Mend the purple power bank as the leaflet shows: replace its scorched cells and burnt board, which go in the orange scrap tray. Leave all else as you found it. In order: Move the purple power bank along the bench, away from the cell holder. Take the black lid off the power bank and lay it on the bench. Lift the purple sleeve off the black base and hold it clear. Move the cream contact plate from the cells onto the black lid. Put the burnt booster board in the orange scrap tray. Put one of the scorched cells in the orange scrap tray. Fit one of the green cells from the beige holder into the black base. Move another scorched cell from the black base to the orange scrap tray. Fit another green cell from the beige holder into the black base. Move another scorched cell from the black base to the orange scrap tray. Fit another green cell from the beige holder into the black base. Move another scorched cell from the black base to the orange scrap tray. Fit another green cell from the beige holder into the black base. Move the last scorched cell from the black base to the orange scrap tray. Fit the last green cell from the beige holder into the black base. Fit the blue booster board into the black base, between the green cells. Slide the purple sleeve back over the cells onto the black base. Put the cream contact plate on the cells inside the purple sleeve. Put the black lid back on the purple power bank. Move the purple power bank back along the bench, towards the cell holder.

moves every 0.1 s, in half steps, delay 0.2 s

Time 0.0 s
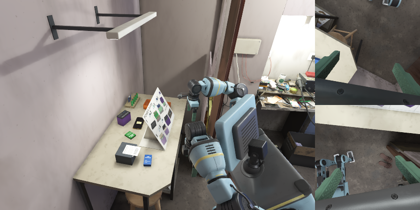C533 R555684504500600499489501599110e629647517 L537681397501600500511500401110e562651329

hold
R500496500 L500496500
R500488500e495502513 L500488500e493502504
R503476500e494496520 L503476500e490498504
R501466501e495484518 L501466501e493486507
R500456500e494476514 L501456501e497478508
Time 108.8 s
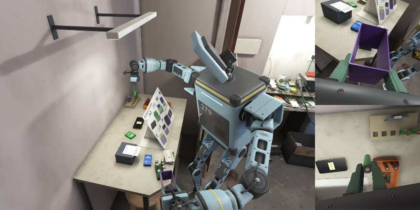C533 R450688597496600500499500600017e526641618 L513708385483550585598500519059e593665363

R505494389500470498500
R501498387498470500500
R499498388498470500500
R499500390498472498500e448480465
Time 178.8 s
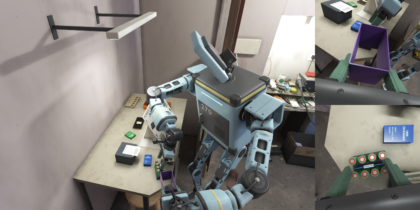C533 R501717434464593493479499598054e491645507 L513708385483550585598500519059e593665363

R513508525507464493500
R513510525507464493500
R512512525507464493500
R513512525507464493500e492492521
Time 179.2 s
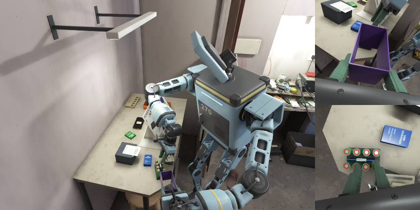C533 R504718440471595491453494588026e488645513 L513708385483550585598500519059e593665363

R513512525508464495500
R512510525508464495500
R515512527509464493500
R513510527509464493500
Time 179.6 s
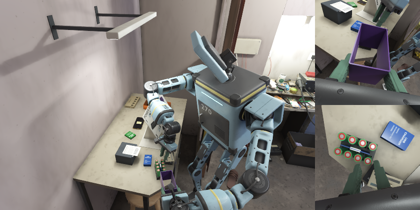C533 R506721445478597489430492571026e487643518 L513708385483550585598500519059e593665363

R512510525507464493500 L498500504
R513510525507464493500 L494500525
R513510527507464493500 L491500549
R513510527508464495500e495494515 L485500574500502500500
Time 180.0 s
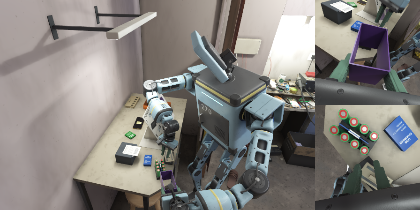C533 R509723451486599491413492549026e485644522 L512708386483550585598500519059e593666363

R513512527508464495500e497494510 L481500590
R511510527507464493500e497496512 L480502598
R511510527507464493500 L480506598500502500500
R513510527508464495500 L481516594
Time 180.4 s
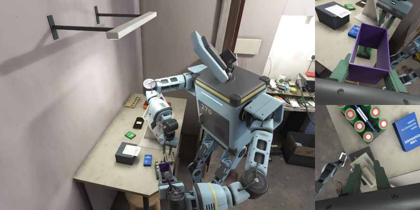C533 R512726457493600494403495522026e485643526 L509708403484550585598500518059e593668364

R512510525508466495500 L481526590
R510508521506472495500 L485528572
R508506517506478495500 L489522549
L495512527500502500500
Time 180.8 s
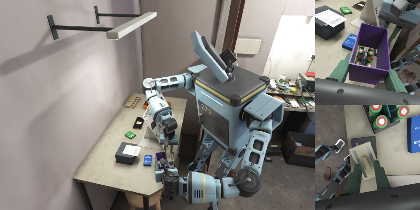C533 R515728462498600498400498496026e484643528 L504713424485550585598500517059e588672369

hold
R500500500500500500500
hold
hold
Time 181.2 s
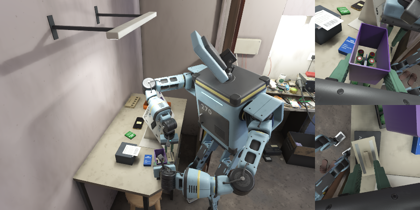C533 R515728464500600500401500488026e484643528 L503715429486550585599500516059e586673370

hold
L500504500502500502500
L500508500504500502500
L500514500506500501500
L500518498506500501500
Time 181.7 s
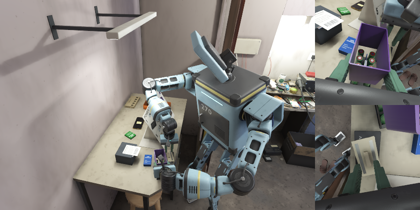C533 R515728464500600500401500488026e484643528 L503716429485549586599500516059e586674371

L502532498
L500542498504498500500
L500542498504498502500
L500536498
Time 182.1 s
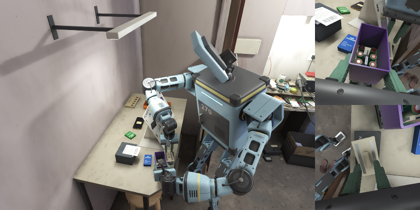C533 R515728464500600500401500488026e484643528 L503722428485545588599500517059e586679373

L500522498500500502500
hold
hold
hold
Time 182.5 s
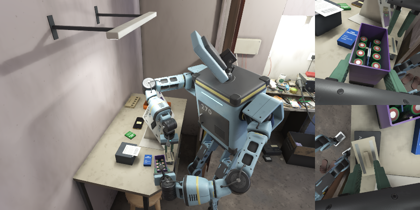C533 R515728464500600500401500488026e484643528 L503728428484544588599501517059e586681375

L502502500500500502500
L502504500502502504500
L500504500
L496504500
L496506500500500498500
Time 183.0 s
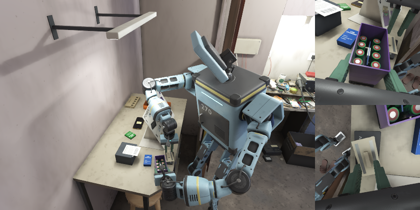C533 R515728464500600500401500488026e484643528 L504728428484543589599503516059e586682376

L498506502500500496500
L498504504500500496500
L499502506498500498500
L499504506494500499500
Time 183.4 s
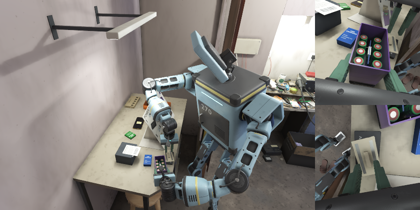C533 R515728464500600500401500488026e484643528 L503729428485544589599501516059e585682377

L500506504490500499500
L500506502
L500508498
hold
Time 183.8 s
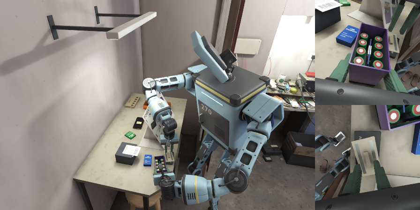C533 R515728464500600500401500488026e484643528 L503730429486549586599501516059e585681376

L500502500
hold
hold
L500506500
L500514500e496498500
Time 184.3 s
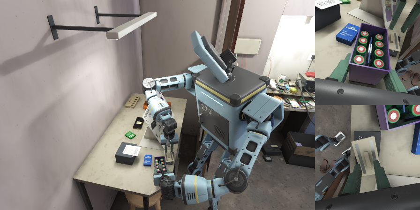C533 R515728464500600500401500488026e484643528 L503731429486548586599501516059e584681377

L500516500498500498500e496498500
L500516500496500498500e498500502
L500520500494500499500e500502504
L500524500e500504504
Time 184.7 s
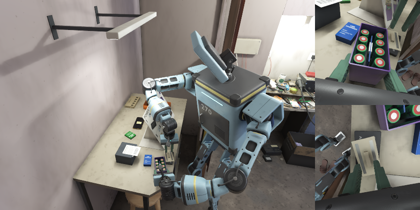C533 R515728464500600500401500488026e484643528 L503733429486549586599500516059e583681377

L502528500492498499500e500504502
L500530500
hold
hold
